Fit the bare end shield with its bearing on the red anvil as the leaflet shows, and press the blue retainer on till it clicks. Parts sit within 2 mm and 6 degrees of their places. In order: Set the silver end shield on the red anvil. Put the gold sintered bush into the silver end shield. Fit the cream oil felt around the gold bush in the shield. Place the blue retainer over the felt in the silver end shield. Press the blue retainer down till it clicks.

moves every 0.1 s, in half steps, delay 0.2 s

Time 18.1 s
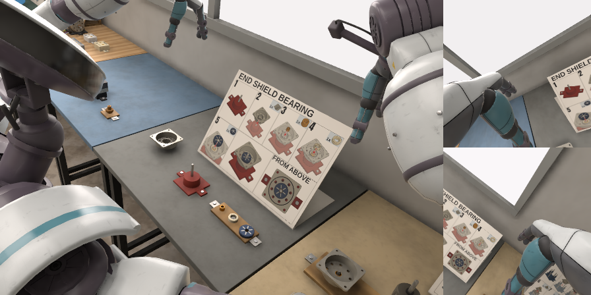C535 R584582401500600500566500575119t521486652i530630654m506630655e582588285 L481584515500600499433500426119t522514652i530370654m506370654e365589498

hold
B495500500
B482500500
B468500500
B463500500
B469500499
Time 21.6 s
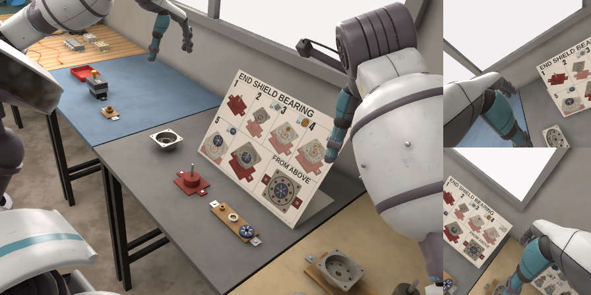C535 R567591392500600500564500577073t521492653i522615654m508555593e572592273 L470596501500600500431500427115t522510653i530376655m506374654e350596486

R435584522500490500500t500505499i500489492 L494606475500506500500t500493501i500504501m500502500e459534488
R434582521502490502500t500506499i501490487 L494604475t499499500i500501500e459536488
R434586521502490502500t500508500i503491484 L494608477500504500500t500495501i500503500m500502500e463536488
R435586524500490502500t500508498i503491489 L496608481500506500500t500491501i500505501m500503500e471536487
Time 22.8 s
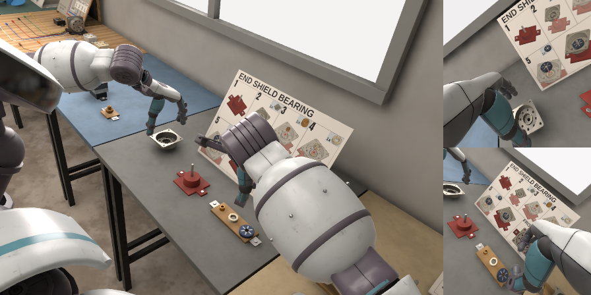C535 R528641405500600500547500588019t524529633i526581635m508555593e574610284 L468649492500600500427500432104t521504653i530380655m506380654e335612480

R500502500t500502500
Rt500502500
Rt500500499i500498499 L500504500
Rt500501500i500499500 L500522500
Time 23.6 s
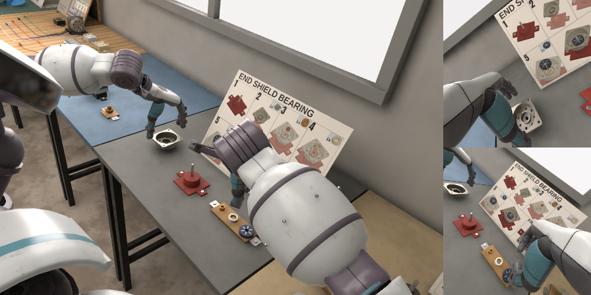C535 R527642405500600500547500589011t524535633i526579635m508555593e574610284 L469655492500600500426500433104t521505653i530380655m506380654e334615480

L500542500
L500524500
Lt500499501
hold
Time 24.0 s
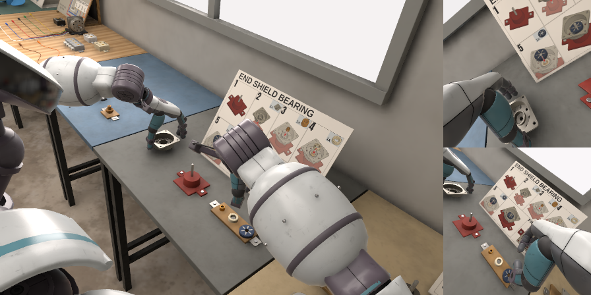C535 R527642405500600500547500589010t524537633i526580635m508555593e574610284 L469665492500600500426500433105t521505653i530380655m506380654e334618479

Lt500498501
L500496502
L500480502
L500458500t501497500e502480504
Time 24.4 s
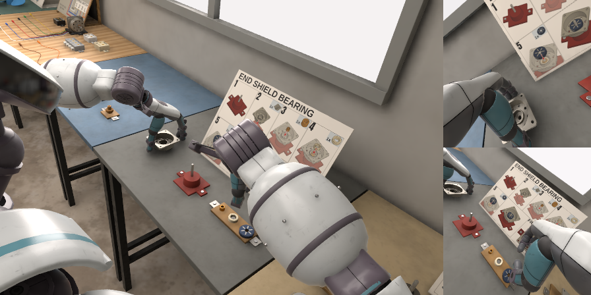C535 R527642405500600500547500589010t524537633i526580635m508555593e574610284 L469665492500600500426500433106t521506653i530380655m506380654e333618479

L500438498e501472506
L498430498
L491450491t500500499
L483476486498498500500t500501500
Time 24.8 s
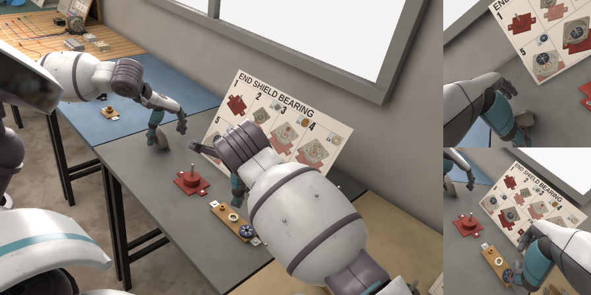C535 R527642405500600500547500589010t524537633i526580635m508555593e574610284 L468655492500600501426500432103t522503653i530380655m506380654e334613480

L485494488
Lt500501500
hold
hold
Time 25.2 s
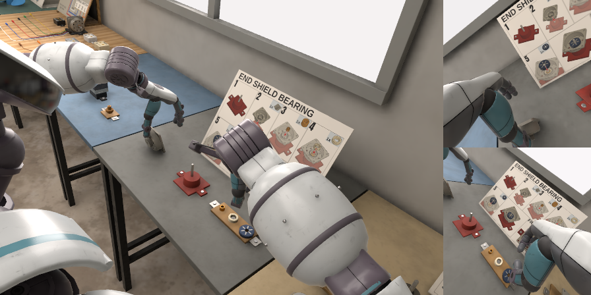C535 R527642405500600500546500589010t524537633i526580635m508555593e574610284 L466650490500600500427500432104t522504653i530380655m506380654e332612479

hold
L494502497
L490504495
L491504493
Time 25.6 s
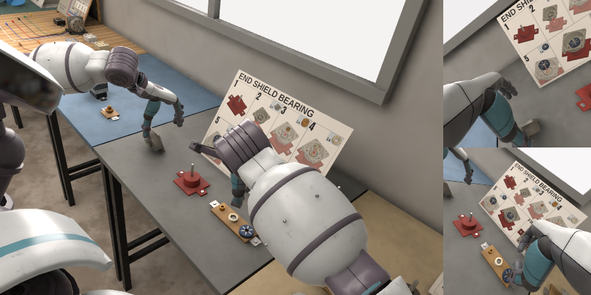C535 R527642405500600500547500589010t524537633i526580635m508555593e574610284 L466650490500600500427500432104t522504653i530380655m506380654e332612479

L491504493
L491506493
L492506495
L494504497
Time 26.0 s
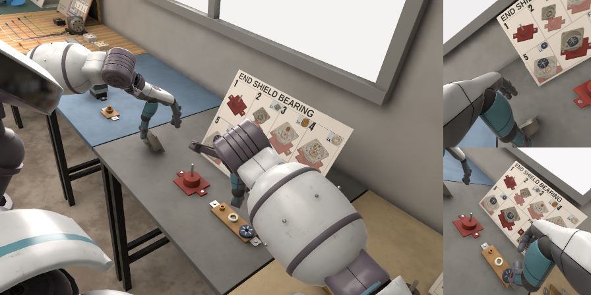C535 R527642406500600500547500589010t524537633i526580635m508555593e574610284 L464651488500600500427500432104t522504653i530380655m506380654e329612478

hold
hold
hold
L494504495
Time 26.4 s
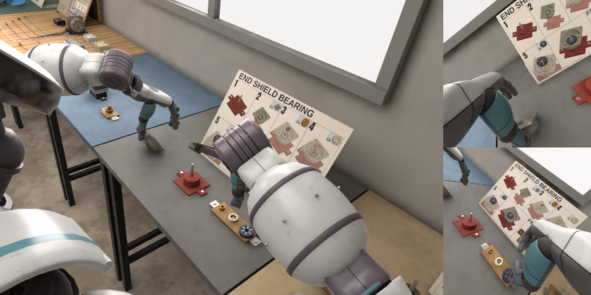C535 R527642405500600500547500589010t524537633i526580635m508555593e574610284 L463651488500600500427500432105t522505653i530380655m506380654e328612478

L487508493
L483510490
L483510492
L485510490
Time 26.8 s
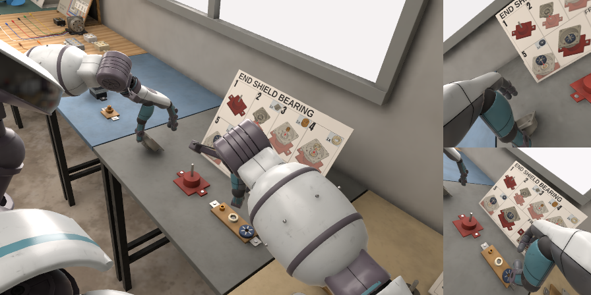C535 R527642406500600500547500589010t524537633i526580635m508555593e574610284 L460653486500600500427500432105t522505653i530380655m506380654e326612477

L485512490
L483512492
L482514494
L484514494
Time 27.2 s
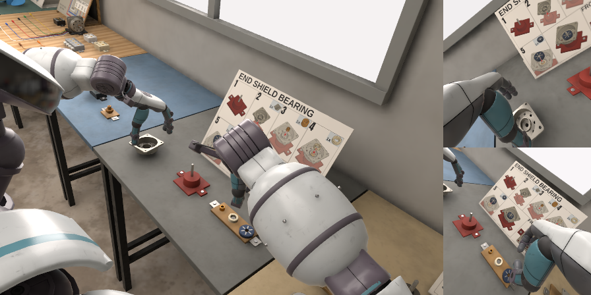C535 R527642405500600500547500589010t524537633i526580635m508555593e574610284 L457655484500600500427500432104t522505653i530380655m506380654e322611475

L486516495
L488516495
L488516495
L488516495
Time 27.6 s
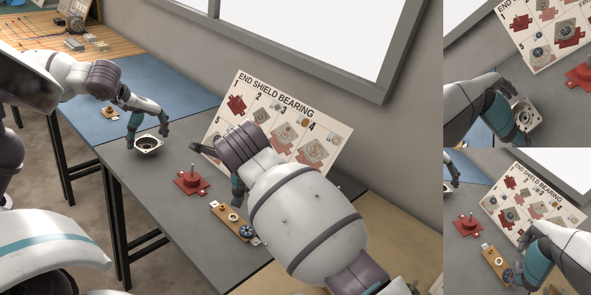C535 R527642406500600500547500589010t524537633i526580635m508555593e574610284 L454658483500600500427500432104t522505653i530380655m506380654e319611473

L486518495
L487518493
L489516491
L491516489
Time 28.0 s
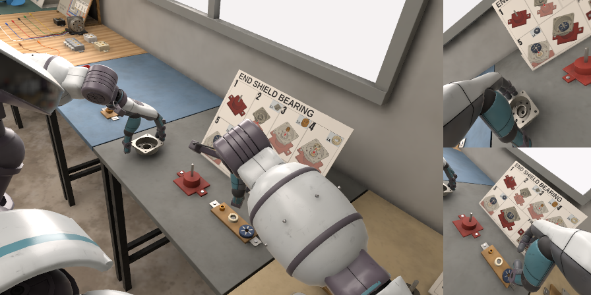C535 R527642406500600500547500589010t524537633i526580635m508555593e574610284 L451662482500600500427500432104t522505653i530380655m506380654e316611472

L493514487
L497508490
hold
L500500500
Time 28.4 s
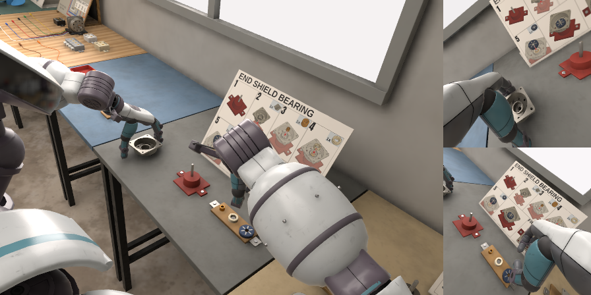C535 R527642405500600500547500589010t524537633i526580635m508555593e574610284 L450665480500600500427500432105t522505653i530380655m506380654e315611471

hold
L502500502
L510502505502498500500
L519502508502494500500
L516502506500496500500e519502510
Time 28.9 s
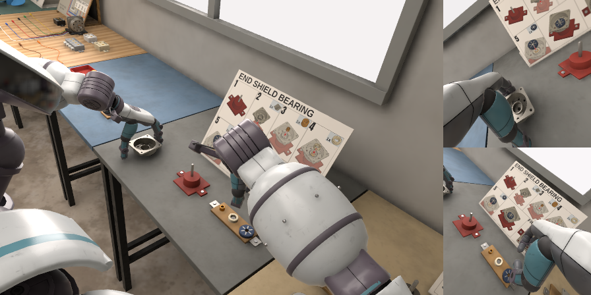C535 R527642405500600500547500589010t524537633i526580635m508555593e574610284 L451665480500600500427500431105t522505653i530380655m506380654e316612471

hold
L500500500
hold
hold
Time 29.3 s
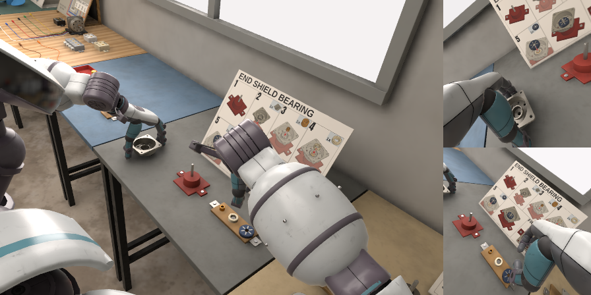C535 R527642406500600500547500589010t524537633i526580635m508555593e574610284 L453665481500600500428500430105t522505653i530380655m506380654e318612473

hold
Lt500495500i500502500m500504500
Lt500491500i500506500m500507500
Lt500489500i500509500m500510500
Lt500489500i500510499m500511500
Lt500489500i500510500m500511500
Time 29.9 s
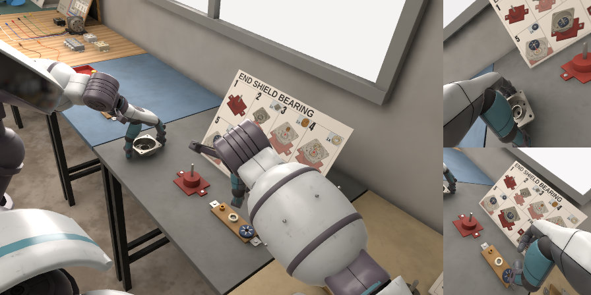C535 R527642405500600500547500589010t524537633i526580635m508555593e574610284 L453665481500600500428500430093t522498653i530384655m506385654e318612473

Lt500489500i500510500m500511500
Lt500501500i500505500m500505500
Lt499500500i500500499m499500500
Lt500493500i500503500m500501500
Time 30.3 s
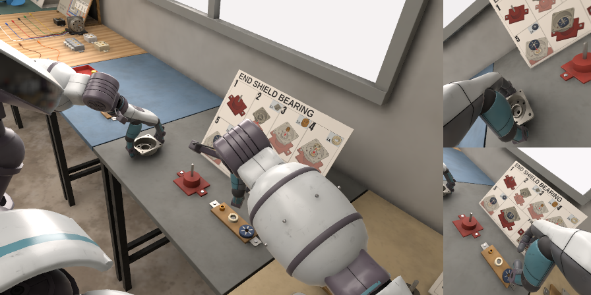C535 R527642406500600500547500589010t524537633i526580635m508555593e574610284 L453665481500600500428500430070t522487653i530396655m506397655e318612473

Lt500484499i500507500m500503499
Lt501481499i500510500m500505499
Lm500506499
Lt501482498i500513499m500508499
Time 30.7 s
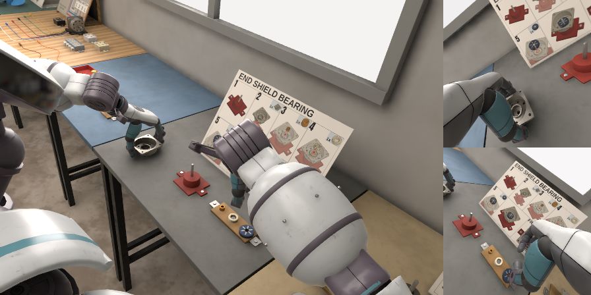C535 R527642405500600500547500589010t524537633i526580635m508555593e574610284 L453665481500600500428500430069t521486653i530396654m506397654e318612473

hold
hold
L500488500
L500476500
L500458500
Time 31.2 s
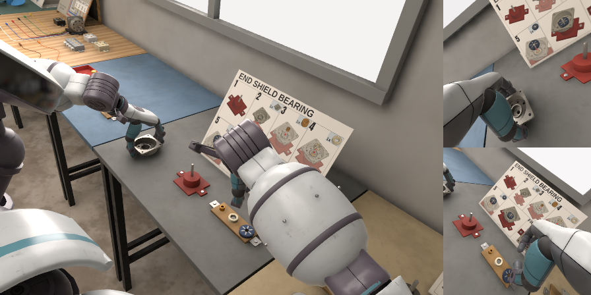C535 R527642406500600500547500589010t524537633i526580635m508555593e574610284 L453664481500600500428500430068t521486653i530397654m506398654e318612473

L500442498
L509422491
L522416480
L548436459500502500500e567496533
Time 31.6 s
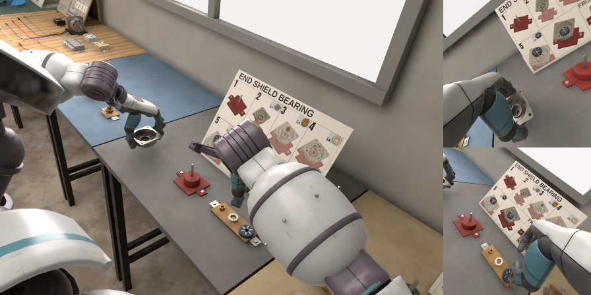C535 R527642406500600500547500589010t524537633i526580635m508555593e574610284 L453653480500600500429501430068t521486653i530397654m505398654e319610474

L571468439500504502500e594506542
L584490428500506502500e610518543
L586500426e619522538
L584502426500504500500e624522531
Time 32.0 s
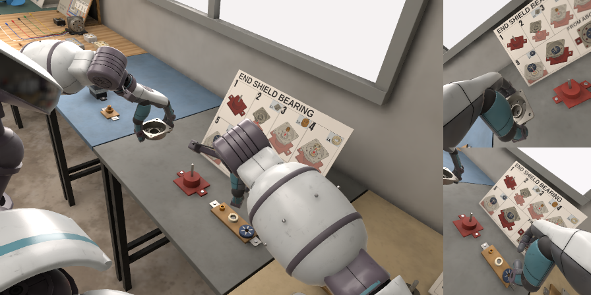C535 R527642406500600500547500588010t524537633i526580635m508555593e574610284 L466644469500600500427500432068t521486653i530397654m505398654e337611482

L582500426500506500500e622518522
L579502430e617514518
L573502435500504500500t502481498
L555500449
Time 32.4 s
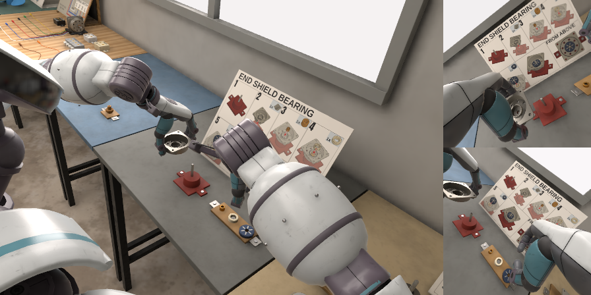C535 R527642406500600500547500589010t524537633i526580635m508555593e574610284 L484644454500600500425500434068t521486653i530397654m505398654e363615487

L538500466500502498500
L520500482
hold
hold
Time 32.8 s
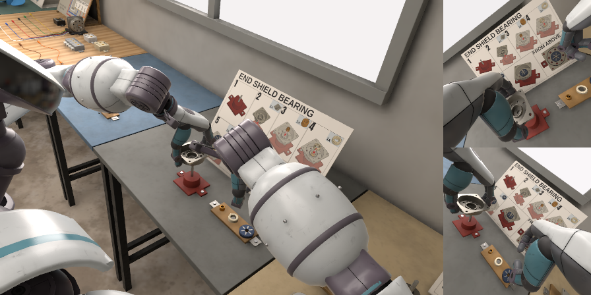C535 R527642405500600500547500589010t524537633i526580635m508555593e574610284 L493644445500600500424500435068t522486653i530397654m505398654e377617488

hold
L500504500500504500500
L498510502500506500500
L498516502
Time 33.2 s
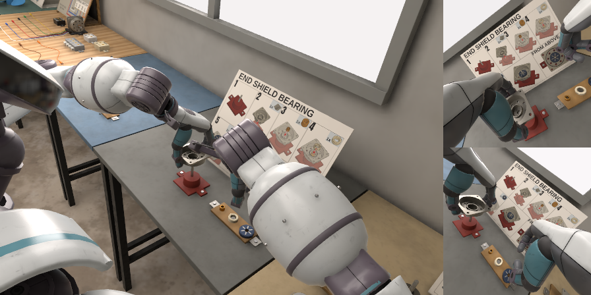C535 R527642405500600500547500589010t524537633i526580635m508555593e574610284 L493645445500600500423500436068t522486653i530397654m505398654e376617488

L500520500
L500526500
L500532500e492510497
L500538500e492512497
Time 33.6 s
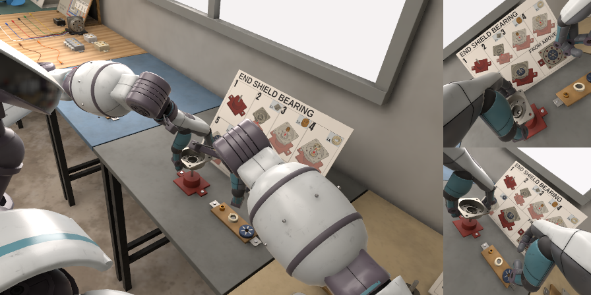C535 R527642406500600500547500589010t524537633i526580635m508555593e574610284 L493649446500600500422500437068t522486653i530397654m505398654e375619487

L500538500
L500530500
L500518500
hold
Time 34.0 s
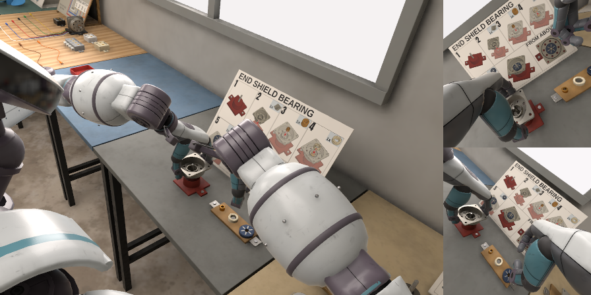C535 R527642406500600500547500589010t524537633i526580635m508555593e574610284 L493657446500600500422500437068t522486653i530397654m505398654e373622486

L500502500
L500500500
hold
Lt501486499i499509500m500505499
L500502500t500495500i500503500m500502500
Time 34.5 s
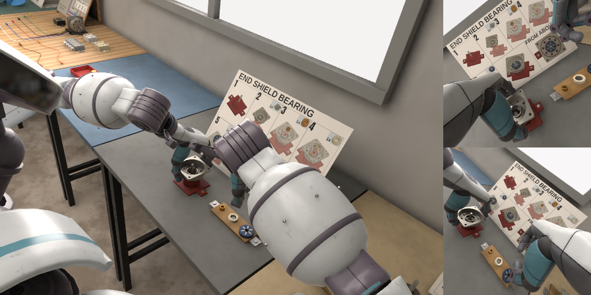C535 R527642405500600500547500589010t524537633i526580635m508555593e574610284 L493658446501600500422500437070t522487653i530396654m505398655e373623486

Lt500501500i500499500m500499500
hold
Lt500501500i500499500m500499500
L500502500m500499500
Lt500503500i500497500m500497500
Lt500507500i500494500m500494500
L500496500t500509500i500491500m500491500
L500480500t499510500i500490500m500490500
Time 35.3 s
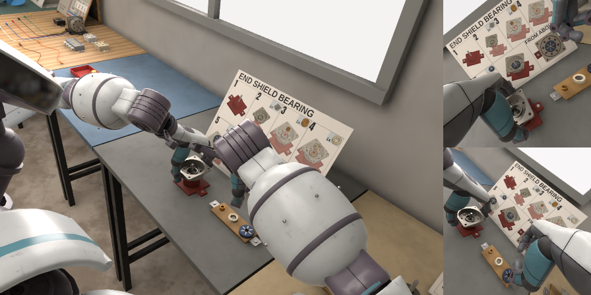C535 R527642406500600500547500589010t524537633i526580635m508555593e574610284 L493658446500600500422500437078t522491653i530392654m505394654e373623486

L500462500t499507500m500492500
L498448502i500497500
L493444509e497466506
L481456526500504502500
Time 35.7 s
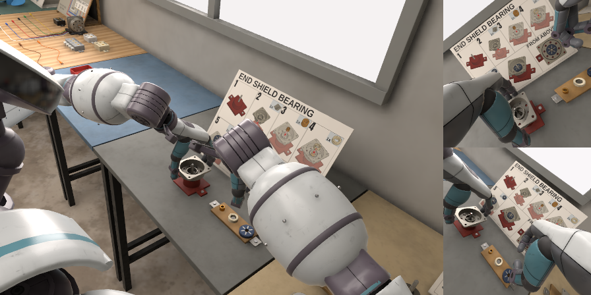C535 R527642406500600500547500589010t524537633i526580635m508555593e574610284 L493651446501600500422501437098t521501653i530383655m505383655e374620487

L469472545500510502500
L455490564500514500500
R496502502 L446504575500516500500
R489512511 L442508581498516500500e385486482
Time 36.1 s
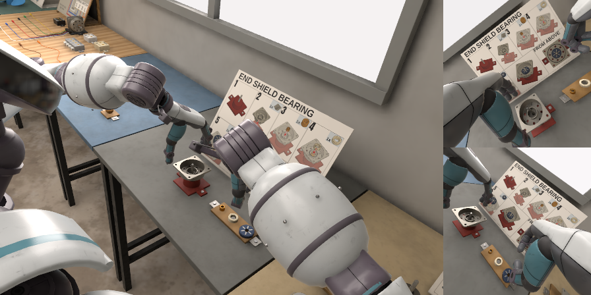C535 R527642405500600500547500589010t524537633i526580635m508555593e574610284 L487645454500600501418500442098t521501653i530383655m505383655e363616487

R482526522 L442510581498514500500e388482479
R472542533 L441508583500514500500
R468552541 L442510581500516500500
R466558541 L446508575500514500500
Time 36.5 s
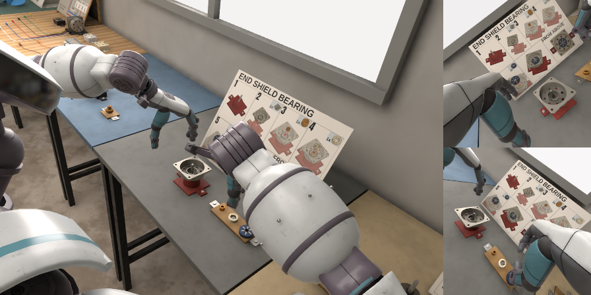C535 R524647409500600500547500589010t524537633i526580635m508555593e574613290 L474646471500600500412500452098t521501653i530383655m505383655e340613482

R468556537 L453508568498512500500
R475544528 L465504551498510500500
R484532518 L474502536500506500500
R491516509 L486502519
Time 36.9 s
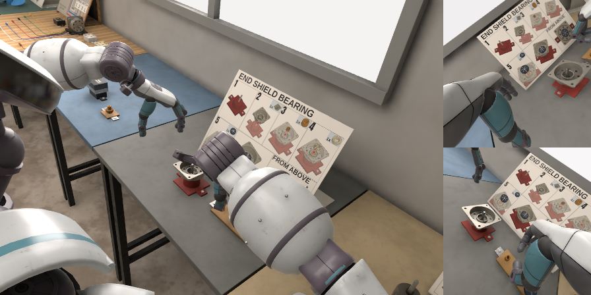C535 R517659417500600500546500589010t524537633i526580635m508555593e573621301 L464648485500600500408500461098t521501653i530383655m505383655e327611477

hold
R500502500 L500500500500500500500
hold
hold
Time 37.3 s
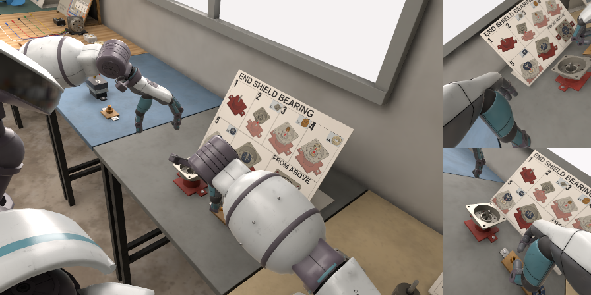C535 R516661418500600500546500589010t524537633i526580635m508555593e573622302 L462648488500600500408500462098t521501653i530383655m505383655e325610476

hold
R502508502 Lt500497500i500504500m501503500
R502518502 Lt500493500i500507500m501507500
R502522502 Lt500490500i500510500m500510500
R502520502 Lt500489500i500511500m500511500
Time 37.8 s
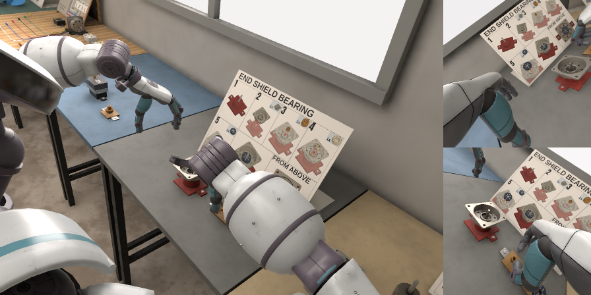C535 R516663419500600500546500589010t524537633i526580635m508555593e572623302 L462648488500600500408500462092t521498653i530387655m506386655e325610476

R502518502 Lt500489500i500511500m500511500
R500516500 Lt500489500i500511500m500511500
Lt500490500i500511500m500511500
Lt500491500i500511500m500511500
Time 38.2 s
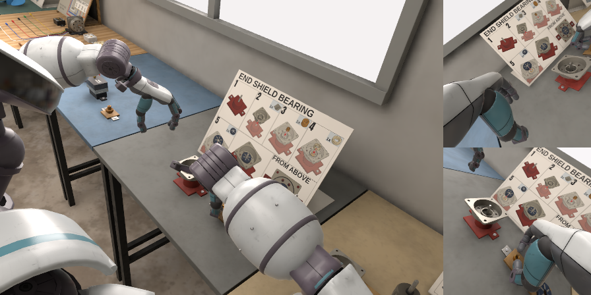C535 R516667419500600500546500589010t524537633i526580635m508555593e572625302 L462648488500600500408500462064t521485653i530400655m506400655e325610476

R500500500 Lt500491500i500511500m500511500
Lt500491500i500511500m500511500
Lt500490500i500511500m500511500
Lt500490500i500511500m500511500
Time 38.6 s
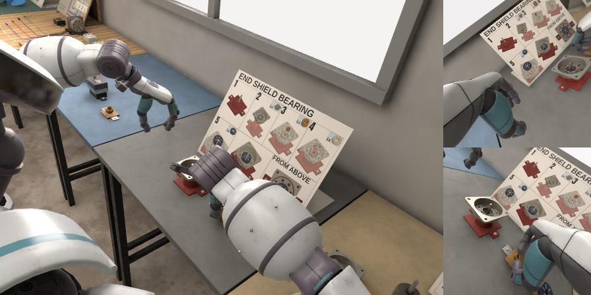C535 R516667419500600500546500589010t524537633i526580635m508555593e572625302 L462648488500600500408500462039t521474653i530415655m506414655e325610476

Lt500489500i500505500m500505500
Lt500489500i500505500m500506500
Lt500499499i500503499m500502499
Lt501495498i500508498m500506499
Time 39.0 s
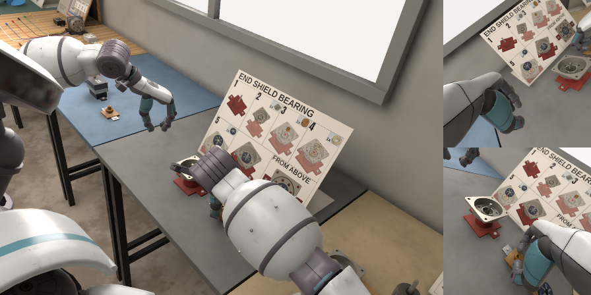C535 R516667419500600500546500589010t524537633i526580635m508555593e572625302 L462648488500600500408500462017t521461654i530424655m506424655e325610476

Ri500499500 Lt500498500i500502500m500502500
Rt500504500i500496500 Lt500496500i500501500m500501500
Lt501491498i500503499m500502499
Rt500504500i500495500 Lt500501500i500499500m500499500
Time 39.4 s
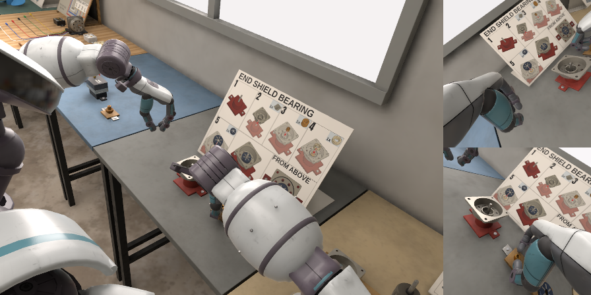C535 R516667419500600500546500589009t524538633i526578635m508555593e572625302 L462648488500600500408500462009t522457653i530429654m506428654e325610476

Rt500503500i500495500 Lt500499500i500499500m500501500
Ri501495500 Lt499505502i500496502m500498501
Rt500503500i501495500 Lt500501500i500499500m500499500
Rt500503500i500500501 Lt500501500i500499500m500499500
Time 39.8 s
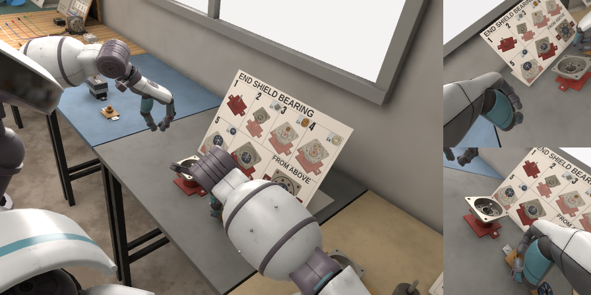C535 R516667419500600500546500589001t524542633i527573635m508555593e572625302 L462648488500600500408500462007t522456653i530428654m506428654e325610476

Rt500504500i500501500
Rt500500499i500498499m500500499
Rt501501498i501495498m500500497
Rt501501498m500499496
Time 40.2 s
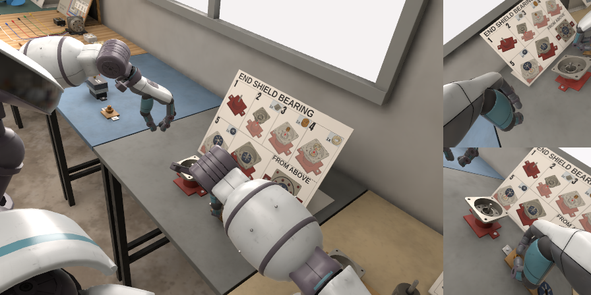C535 R516667419500600500546500589000t524544634i527573636m508555593e572625302 L462648488500600500408500462009t522456653i530427654m506427654e325610476

Rt501503499m500500496
Rt500503499m500500496
Rm500500496
Rm500500496
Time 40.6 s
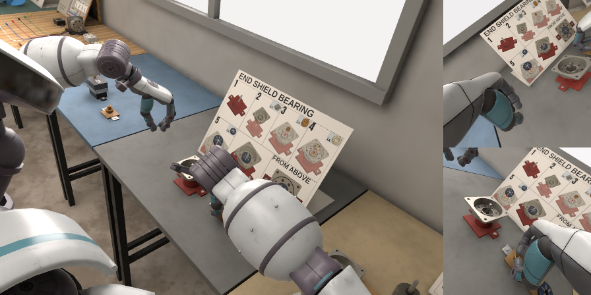C535 R516667419500600500547500589000t524543633i527572636m508555588e572625302 L462648488500600500408500462009t522456653i530427654m506427654e325610477

Rm500500496
hold
R498496500m500501497
R498488500
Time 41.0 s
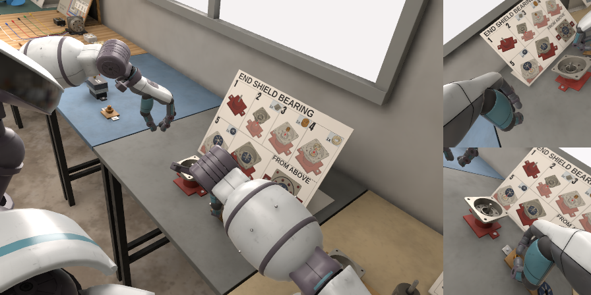C535 R516667419500600500547500589000t524543633i527572636m508555583e572625302 L462648488500600500408500462009t522456653i530427654m506427654e325610476

R500476498
R500466498
R500450500
R497432506
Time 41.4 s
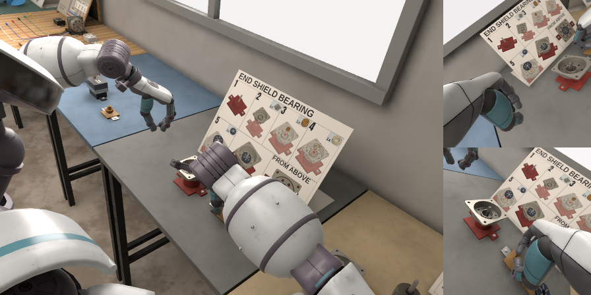C535 R516663419500600500546500589000t524543633i527571636m508556581e572623302 L462648488500600500408500462009t522456653i530427654m506427654e325610476

R479432524
R459442548
R441466568e489482611
R434488578
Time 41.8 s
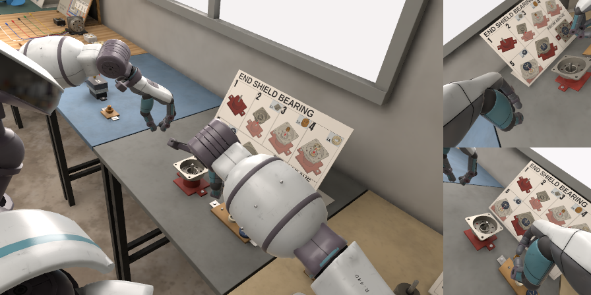C535 R512649424500600501547500589000t524543633i527571636m508556581e573618312 L462648488500600500408500462009t522456653i530427654m506427654e325610476

R434502578
R439504570
R450502555
R464500541
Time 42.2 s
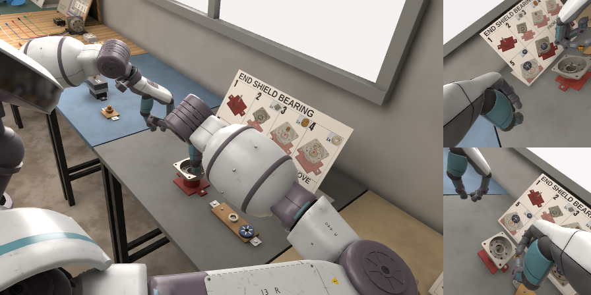C535 R498648440500600500546500589000t524543633i527571636m508556581e567617336 L462648488500600500408500462009t522456653i530427654m506427654e325610477

R482500522
R495500508
hold
hold
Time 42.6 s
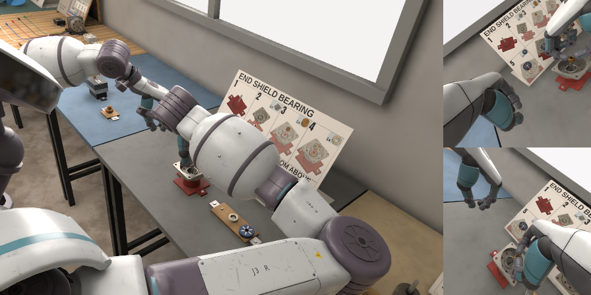C535 R493648445500600500547500588000t524543633i527571636m508556581e564617344 L462648488500600500408500462009t522456653i530427654m506427654e325610476

R500504502
R502508504
R502512504
R502514502
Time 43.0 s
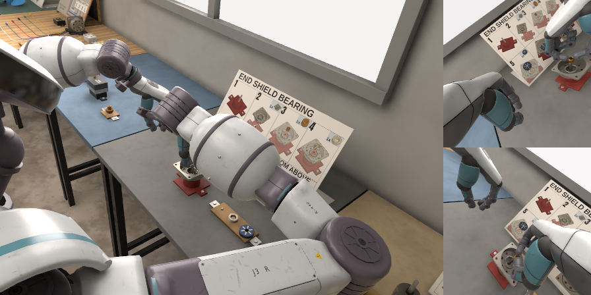C535 R493649446500600500547500589000t524543633i527571636m508556581e564618344 L462648488500600500408500462009t522456653i530427654m506427654e325610476

R500516500
R500518500
R500520500
R498520500
